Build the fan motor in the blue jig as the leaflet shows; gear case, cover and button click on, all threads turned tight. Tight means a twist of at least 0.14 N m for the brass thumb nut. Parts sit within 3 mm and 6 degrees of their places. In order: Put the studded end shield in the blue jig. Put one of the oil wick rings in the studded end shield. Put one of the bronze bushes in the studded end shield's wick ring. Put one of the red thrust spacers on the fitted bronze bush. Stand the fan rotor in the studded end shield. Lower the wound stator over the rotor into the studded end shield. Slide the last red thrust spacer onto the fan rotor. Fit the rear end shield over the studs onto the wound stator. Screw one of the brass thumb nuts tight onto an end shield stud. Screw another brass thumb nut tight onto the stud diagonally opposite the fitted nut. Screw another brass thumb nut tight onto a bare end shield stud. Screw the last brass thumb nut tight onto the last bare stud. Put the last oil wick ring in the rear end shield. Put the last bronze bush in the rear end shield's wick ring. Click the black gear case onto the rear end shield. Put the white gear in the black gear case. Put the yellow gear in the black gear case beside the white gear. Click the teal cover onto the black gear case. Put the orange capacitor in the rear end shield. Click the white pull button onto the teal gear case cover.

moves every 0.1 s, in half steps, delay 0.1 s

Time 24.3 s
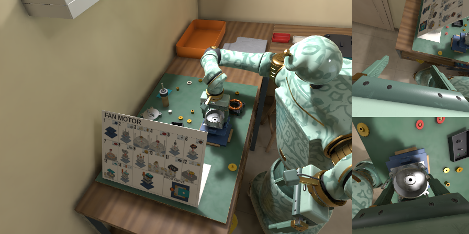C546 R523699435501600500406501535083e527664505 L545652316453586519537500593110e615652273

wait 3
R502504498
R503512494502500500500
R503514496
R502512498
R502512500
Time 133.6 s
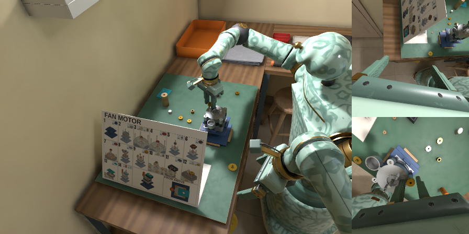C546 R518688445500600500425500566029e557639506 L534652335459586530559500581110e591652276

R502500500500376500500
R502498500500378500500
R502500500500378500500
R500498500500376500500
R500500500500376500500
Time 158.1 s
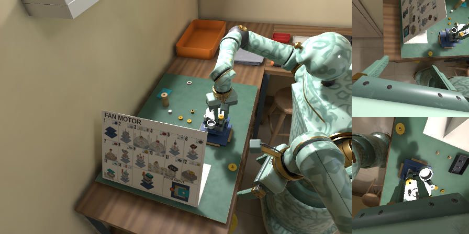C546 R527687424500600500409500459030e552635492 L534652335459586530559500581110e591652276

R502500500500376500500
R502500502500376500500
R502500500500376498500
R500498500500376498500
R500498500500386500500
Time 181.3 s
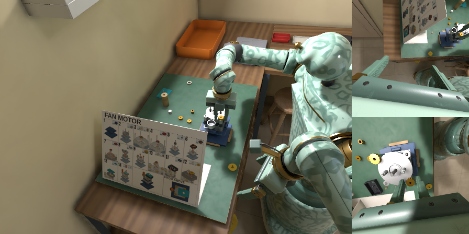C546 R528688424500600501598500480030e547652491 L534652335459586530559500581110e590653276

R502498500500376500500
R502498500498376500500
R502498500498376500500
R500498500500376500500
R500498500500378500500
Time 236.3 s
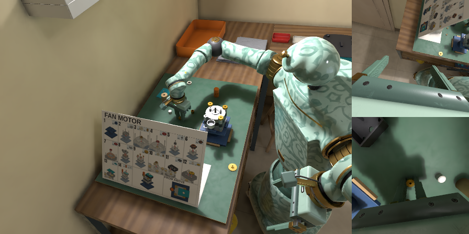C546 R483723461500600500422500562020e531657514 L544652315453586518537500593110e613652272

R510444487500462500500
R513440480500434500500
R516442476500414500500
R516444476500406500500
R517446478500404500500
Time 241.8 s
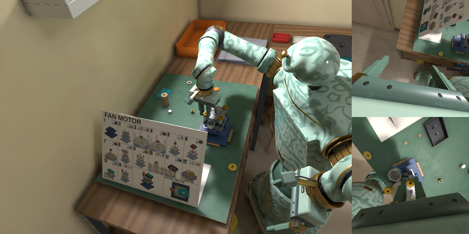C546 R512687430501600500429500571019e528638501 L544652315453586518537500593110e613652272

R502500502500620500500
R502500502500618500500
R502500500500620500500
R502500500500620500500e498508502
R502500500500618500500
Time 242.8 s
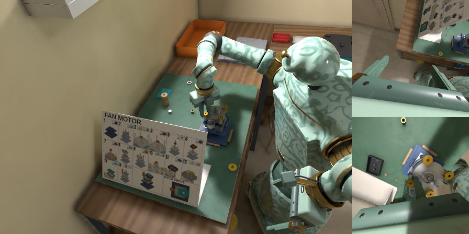C546 R512687431500600500595500531019e526644501 L544652315453586518537500593110e613652272

R502500498500612500500
R502500498500572500500
hold
hold
hold
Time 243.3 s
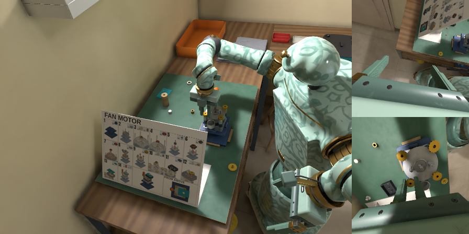C546 R512687431500600500591500458019e525647500 L544652315453586518537500593110e613652272

R500498498500480500510
R500498498500456500500
R500498498500422500500
R500498500500394500500
R500498500500380500500
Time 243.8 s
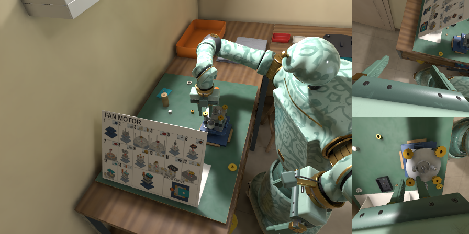C546 R512687430500600501599500487029e525646500 L544652315453586518537500593110e613652272

R502498500500376498500
R502500500500374500500
R500500500500376500500
R502498502500376500500
R502498500500376500500
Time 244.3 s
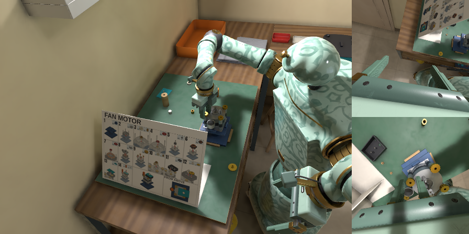C546 R512687430500600501548499588029e527640501 L544652315453586518537500593110e613652272

R502498500500376500500
R500500500500376500500
R500498500500376500500
R500498500500376500500
R502498500500378500500
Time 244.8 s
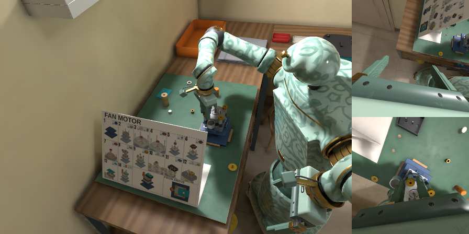C546 R512687430500600501442499582029e529636501 L544652315453586518537500593110e613652272

R500500502500378500500
R502500502500378498500
R500498500500376498500
R500498500500376500500
R502500500498376500500
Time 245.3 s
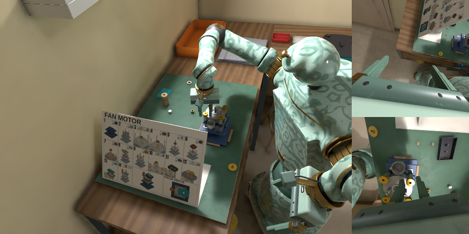C546 R512687430500600501400500496029e530634500 L544652315453586518537500593110e613652272

R502500500500376500500
R502498500500378500500
R502498500500378500500
R500500500500378500500
R500500502500376500500
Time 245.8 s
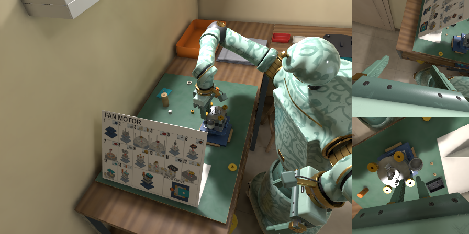C546 R512687430500600500459500409029e531632501 L544652315453586518537500593110e613652272

R500498500500384500500
R502498500500424500500
hold
hold
hold
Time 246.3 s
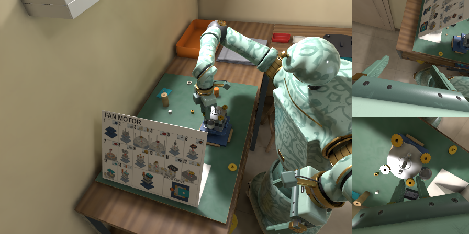C546 R512687430500600500534500406029e531631501 L544652315453586518537500593110e613652272

R500500500500520500471
R500500500500544500500
R500500500500578500500
R502500500500606500500
R502500500500620500500
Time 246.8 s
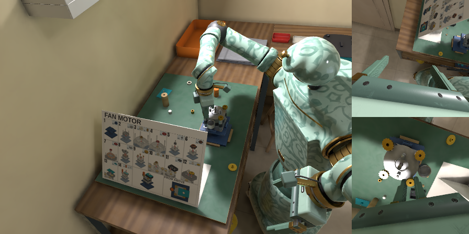C546 R512687430500600500505500400019e531632501 L544652315453586518537500593110e613652272

R502500500500624500500e498504500
R502500500500624500500
R502500500500624500500
R502500500500624500500
R500500500500624500500
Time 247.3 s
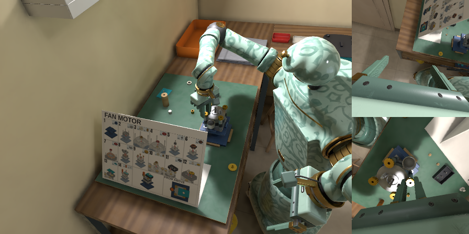C546 R512687430500600500413500450019e530633501 L544652315453586518537500593110e613652272

R500500500500622500500
R500500500500624500500
R500500500500624500500
R500500500500624500500
R500500500500624500500e498508502
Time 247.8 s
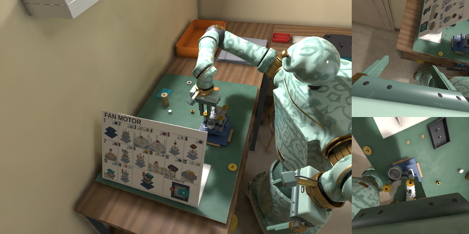C546 R512687430500600500417500555019e529636501 L544652315453586518537500593110e613652272

R500500500500622502500
R500500500500622500500
R500500500500624500500
R500500500500624500500
R500500500500624500500
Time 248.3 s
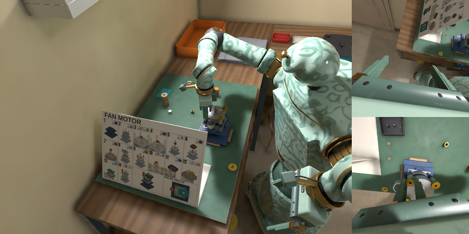C546 R512687430500600500512500599019e528639501 L544652315453586518537500593110e613653272

R500500500500624500500
R500500500500622500500
R500500500502622500500
R500500500502624500500
R500500500500624500500
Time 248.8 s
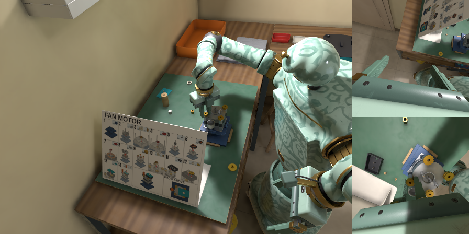C546 R512687430500600500594500534019e526644501 L544652315453586518537500593110e613653272

R502500500500614500500
R502500500500574500500
R502500500500530500500
hold
hold
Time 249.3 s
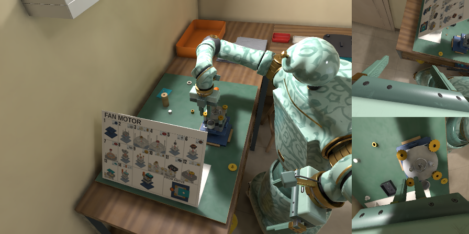C546 R512687430500600500591500458019e525647500 L544652315453586518537500593110e613653272

R500500500500480500510
R500498500500454500500
R500498500500420500500
R502498500500394500500
R502498500500380500500
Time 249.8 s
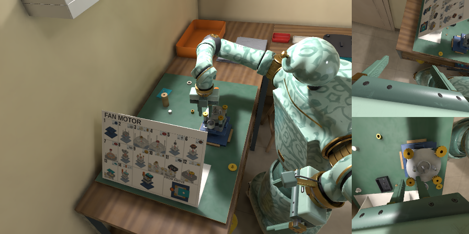C546 R512687430500600501599500487029e525646500 L544652315453586518537500593110e613653272

R502500500500376500500
R500500500500376500500
R500500500500378500500
R502498500498376500500
R502498500498376500500
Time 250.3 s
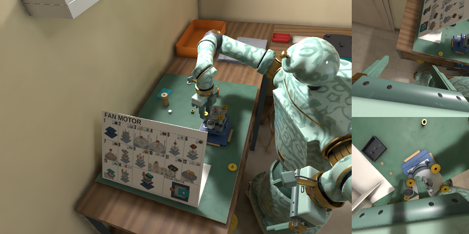C546 R512688430500600501548499588029e527640501 L544652315453586518537500593110e613653272

R502498502500376500500
R500500500500378500500
R500498500500378500500
R502498500500376500500
R502498500500376500500
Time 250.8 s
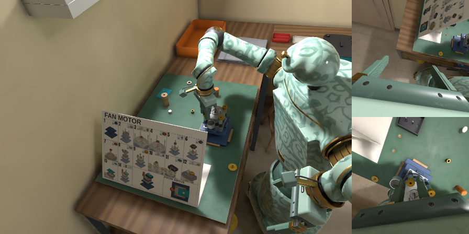C546 R512687430500600501443500582029e529637501 L544652315453586518537500593110e613653272

R500500500500376500500
R500500500500376500500
R500498500498376500500
R502498502500376500500
R502500502500376500500
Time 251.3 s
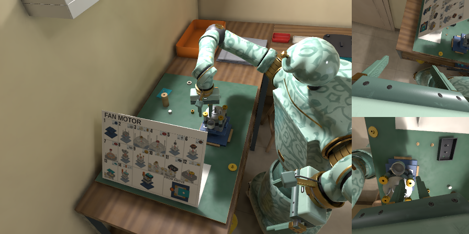C546 R512687430500600500401500485029e530634501 L544652315453586518537500593110e613653272

R502500500500378500500
R502498500500376498500
R502498500500378498500
R500500500500378500500
R500498500500376500500
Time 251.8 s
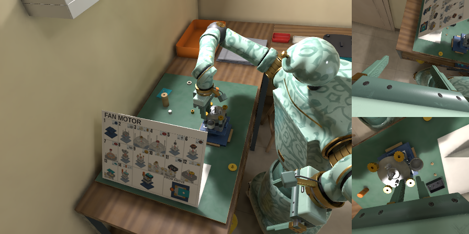C546 R512687430501600500459501409029e530632500 L544652315453586518537500593110e613653272

R502498500500384500500
R502498500500426500500
R500500500500470500500
hold
hold
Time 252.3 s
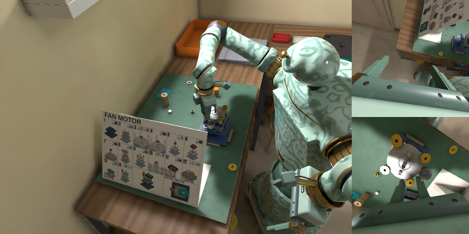C546 R512687430500600501534500406029e531631500 L544652315453586518537500593110e613653272

R502500502500522500471
R502500502500546500500e502496500
R502500500500578500500
R502500500500606500500
R502500500500622500500
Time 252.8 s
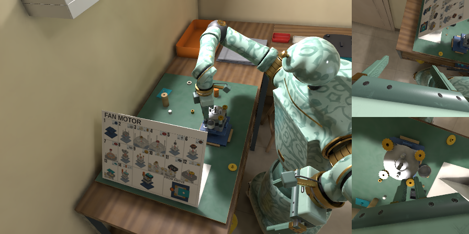C546 R512687430500600501495501400020e531631500 L544652315453586518537500593110e613652272

R500500500500624500500
R500500500500622500500
R500500500500624500500
R502500500500624500500
R502500502500624500500
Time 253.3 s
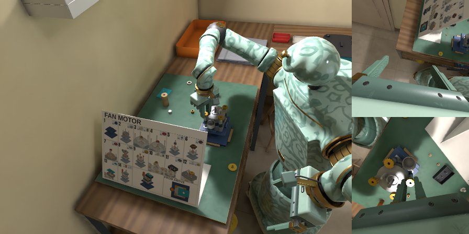C546 R512687430501600500413501450019e530633501 L544652315453586518537500593110e613652272

R502500502500624500500
R502500500502624500500
R502500500502624500500
R502500500500624500500
R502500500500624500500
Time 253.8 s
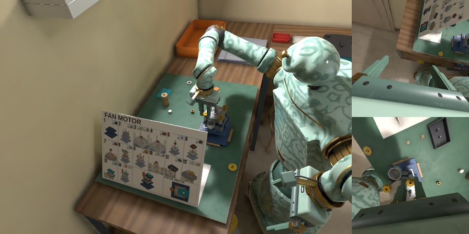C546 R512687430500600500417500556019e529636501 L544652315453586518537500593110e613652272

R502500500500622500500e498506500
R502500500500624500500
R502500500500624500500
R502500500500624500500
R502500500500624500500
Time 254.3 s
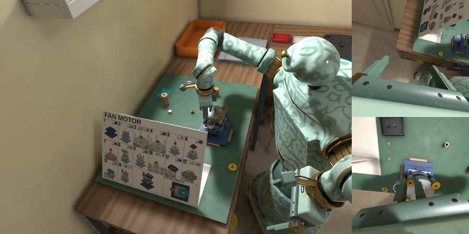C546 R512688430500600500523500597019e528640501 L544652315453586518537500593110e613652272

R502500500500624500500
R502500500500624500500
R502500500500624500500
R502500500500624500500
R502500500500622500500
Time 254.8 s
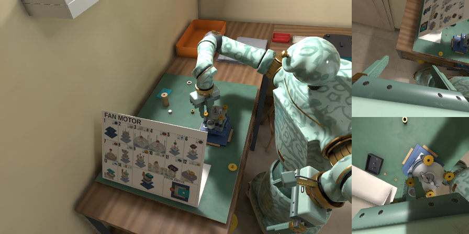C546 R512688430500600500594500533019e526643501 L544652315453586518537500593110e613652272

R502500500500616500500
R502500500500574500500
hold
R500500500500504500500
hold
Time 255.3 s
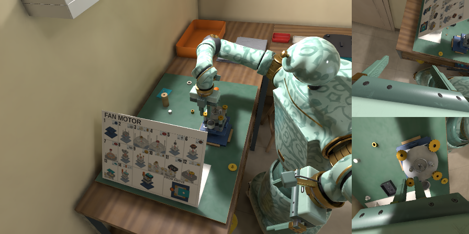C546 R512688430500600500591500458019e525647500 L544652315453586518537500593110e613652272

R500500500500498500510
R502500500500480500500
R502498500500458500500
R502498500500424500500
R500498500500394500500
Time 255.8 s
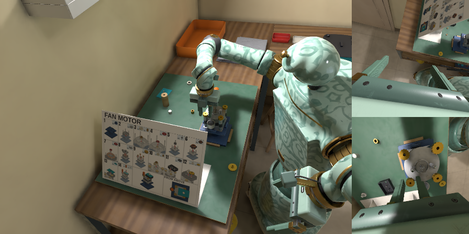C546 R512688430500600500596500471029e525646500 L544652315453586518537500593110e613652272

R500498500500378500500
R500498500500376500500
R502498500500376500500
R502500502500376500500
R502498500500378500500
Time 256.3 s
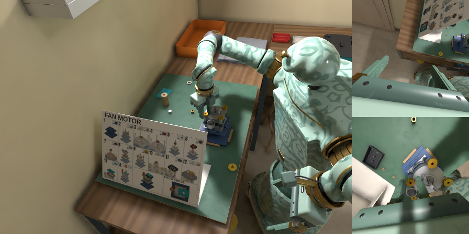C546 R512688430500600501574500568029e527642501 L544652315453586518537500593110e613652272

R500500500500376500500
R500498500500376500500
R502498500500376500500
R502498500500376500500
R502500500500376500500
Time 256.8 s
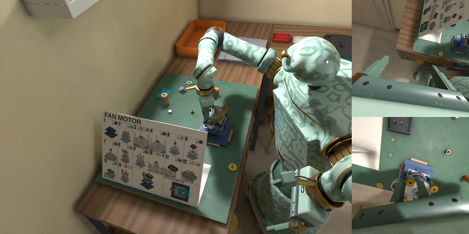C546 R512687430500600501473499596029e528638501 L544652315453586518537500593110e613652272

R500500500500378500500
R500498500500378500500
R500498500500376498500
R502498502500376498500
R502500502498376500500
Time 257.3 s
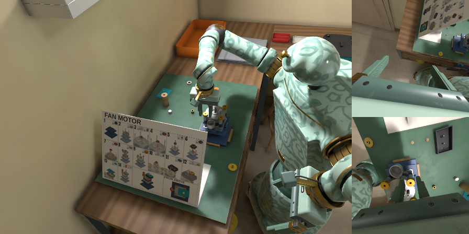C546 R512688430500600501402500519029e529635501 L544652315453586518537500593110e613652272

R502500500498378500500
R500498500500376500500
R500498500500376500500
R500500500500376500500
R502500500500378500500
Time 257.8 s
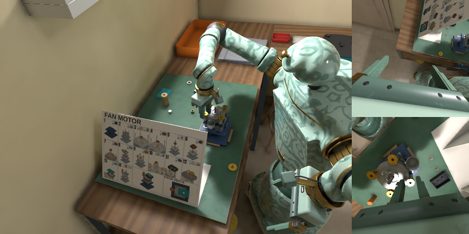C546 R512687430500600500440500420029e530633501 L544652315453586518537500593110e613652272

R502498500500378500500
R502498500500384500500
R500500500500426500500
hold
hold
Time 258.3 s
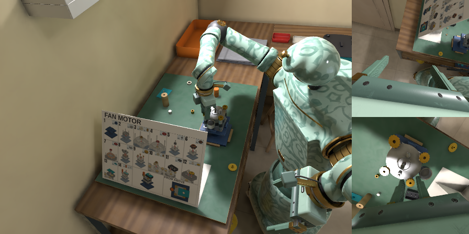C546 R512688430500600500534500406029e531631500 L544652315453586518537500593110e613652272

hold
R502498502500520500470
R502498502500544500500
R502500500500578500500
R502500500500606500500e500498498
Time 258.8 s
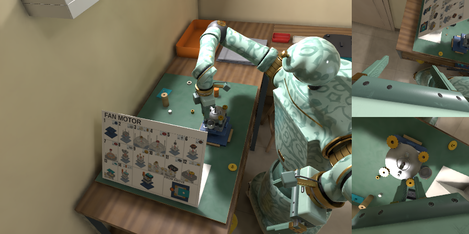C546 R512688430500600500513500401020e531632501 L544652315453586518537500593110e613652272

R502500500500620500500
R502500500500622500500
R502500500500624500500
R502500500500622500500
R502500500500624500500
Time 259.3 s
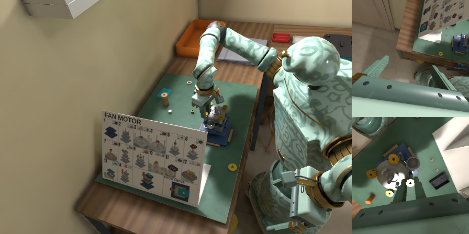C546 R512688430500600500426500432019e531632501 L544652315453586518537500593110e613652272

R502500500500624500500
R502500500500624500500
R502500500500622500500
R502500500500622500500
R502500500500624500500
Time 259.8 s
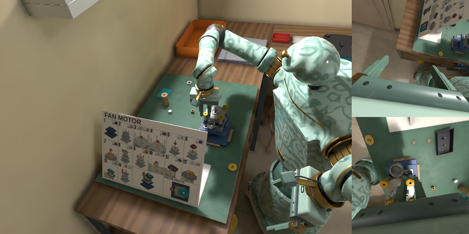C546 R512688430500600500406500535019e529635501 L544652315453586518537500593110e613652272

R502500500500624500500
R502500500500624500500
R502500500500624500500
R502500500500624500500
R502500500500622500500
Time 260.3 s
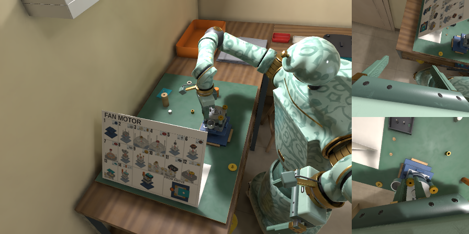C546 R512688430500600500491500600019e528639501 L544652315453586518537500593110e613652272

R502500500500624500500
R502500500500624500500
R502500500500624500500
R502500500500624500500e496512499
R502500500500622500500
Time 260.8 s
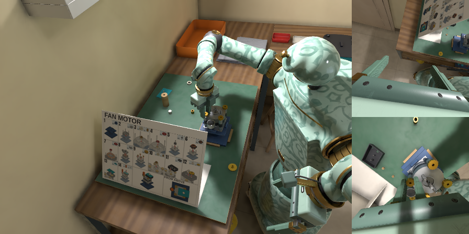C546 R512688430500600500585500553019e527643501 L544652315453586518537500593110e613652272

R502500500500622500500
R502500500500614500500
R502500500500576500500
hold
hold
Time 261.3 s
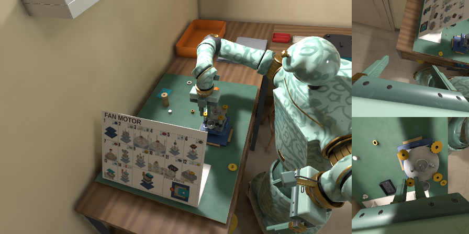C546 R512688430500600500592500460019e525646500 L544652315453586518537500593110e613652272

hold
R500498500500480500510
R500498500500456500500
R502498500500422500500
R502498500500394500500
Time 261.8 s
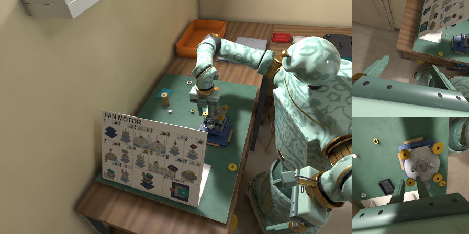C546 R512688430500600501596500471029e526646500 L544652315453586518537500593110e613652272

R500498500500380500500
R500500500500378500500
R502500500500378500500
R502498500500376500500
R500498500498376500500
